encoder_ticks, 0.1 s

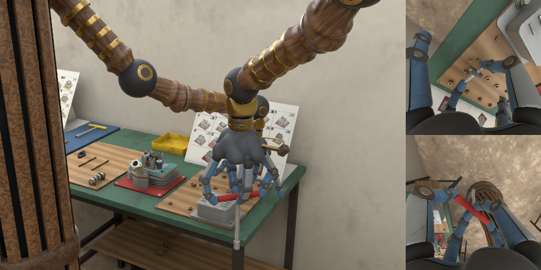R joints 74 90 -147 138 42 -56 -75, 314 -352 239, 0 0 -100, -91 42 0, 103, tips 0 -61 178, 14 -1 178, 0 61 178, -13 0 178. L joints -54 37 55 50 -34 -78 34, 647 -71 49, -4 7 -100, -94 -34 1, 58, tips 0 39 179, 122 0 174, 0 -39 179, -126 0 173. Torso joints 662. Base. Camera -438 -1083 807, 61 70 -36, 75 -66 0
2886,3077,380,3624,2521,1410,1196,103,0,-61,178,14,-1,178,0,61,178,-13,0,178,1432,2474,2678,2616,1657,1157,2438,58,0,39,179,122,0,174,0,-39,179,-126,0,173,662,0,0,2048

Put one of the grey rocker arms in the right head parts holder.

2887,3078,380,3624,2521,1411,1195,88,1,-31,169,-21,-1,151,3,20,163,19,0,155,1443,2474,2674,2589,1657,1184,2445,43,0,34,177,122,0,174,0,-31,176,-132,0,168,662,0,0,2048
